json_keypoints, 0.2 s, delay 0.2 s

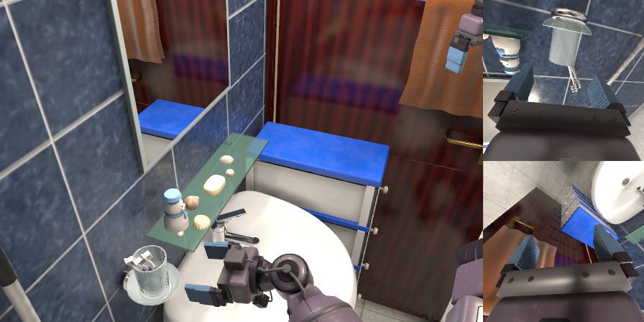R 456 52 310, 0 0 -100, 0 100 0, 94. L 349 728 42, 59 78 -19, -80 60 1, 94. Camera -164 842 679, 75 -29 -59, -37 -93 -2
{"right": {"points": [456.2, 51.8, 430.3, 456.1, -5.2, 310.3, 456.3, 108.8, 310.4]}, "left": {"points": [278.4, 634.2, 64.9, 303.6, 762.7, 42.1, 394.7, 694.1, 41.3]}}

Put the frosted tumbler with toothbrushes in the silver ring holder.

{"right": {"points": [456.5, 51.9, 430.2, 456.4, -5.0, 310.1, 456.6, 109.0, 310.2]}, "left": {"points": [273.6, 627.8, 68.3, 298.8, 756.2, 45.6, 389.9, 687.7, 45.0]}}
